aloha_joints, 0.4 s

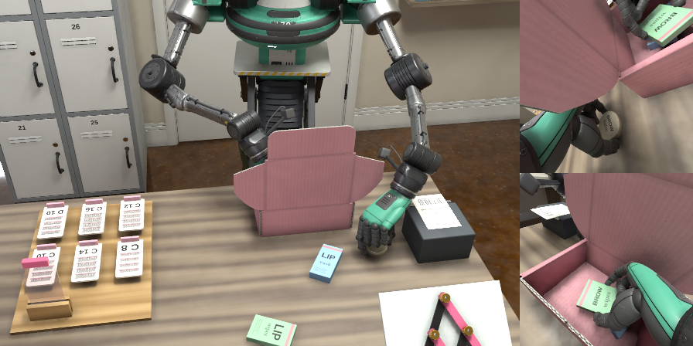R joints 49 24 -57 86 54 -53 29, 531 36 42, -16 36 -92, 91 42 0, 34, tips 13 14 125, 16 81 126, 6 45 63, -10 43 56, -22 42 51. L joints 56 23 -36 47 68 -62 -62, 653 210 15, 12 7 -99, -51 86 0, 32, tips 14 -14 125, 14 -78 126, 6 -44 74, -10 -40 66, -21 -39 59. Torso joints 309. Base. Camera 1628 -25 937, -80 -2 -60, -3 100 0
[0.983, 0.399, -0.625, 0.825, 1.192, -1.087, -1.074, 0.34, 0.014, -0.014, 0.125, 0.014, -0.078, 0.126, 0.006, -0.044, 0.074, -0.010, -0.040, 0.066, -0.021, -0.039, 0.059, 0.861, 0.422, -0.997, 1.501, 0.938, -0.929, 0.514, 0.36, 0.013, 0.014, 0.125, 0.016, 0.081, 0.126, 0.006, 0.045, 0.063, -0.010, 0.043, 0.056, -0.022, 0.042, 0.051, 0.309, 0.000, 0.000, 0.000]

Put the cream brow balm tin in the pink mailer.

[0.982, 0.397, -0.625, 0.816, 1.192, -1.085, -1.079, 0.17, 0.015, -0.021, 0.124, 0.016, -0.067, 0.124, 0.006, -0.044, 0.071, -0.010, -0.040, 0.063, -0.021, -0.039, 0.056, 0.859, 0.419, -0.998, 1.493, 0.936, -0.924, 0.511, 0.40, 0.014, 0.011, 0.125, 0.016, 0.084, 0.126, 0.006, 0.045, 0.063, -0.010, 0.044, 0.055, -0.022, 0.042, 0.051, 0.309, 0.000, 0.000, 0.000]
